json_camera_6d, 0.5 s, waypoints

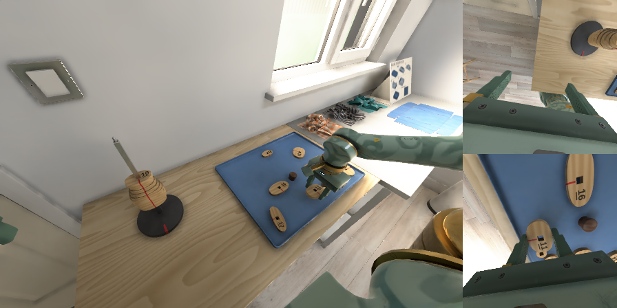R 300 130 550, 1 74 68, -49 -58 64, 46. L -364 127 189, 0 74 67, 88 -31 35, 110. Base. Head -28 42. Camera 519, 0 -74 -67
{"right": {"position": [0.300, 0.130, 0.550], "rotation": [-0.870, 0.341, -0.357, -0.493, -0.584, 0.645], "gripper": 0.046}, "left": {"position": [-0.364, 0.127, 0.189], "rotation": [-0.471, -0.589, 0.657, 0.882, -0.315, 0.351], "gripper": 0.110}, "base": [0.000, 0.000, 0.000], "head": [-0.490, 0.731]}

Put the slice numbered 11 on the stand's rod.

{"right": {"position": [0.167, 0.008, 0.470], "rotation": [-0.865, 0.337, -0.371, -0.501, -0.580, 0.642], "gripper": 0.045}, "left": {"position": [-0.365, 0.127, 0.189], "rotation": [-0.471, -0.589, 0.656, 0.882, -0.315, 0.351], "gripper": 0.110}, "base": [0.000, 0.000, 0.000], "head": [-0.489, 0.731]}
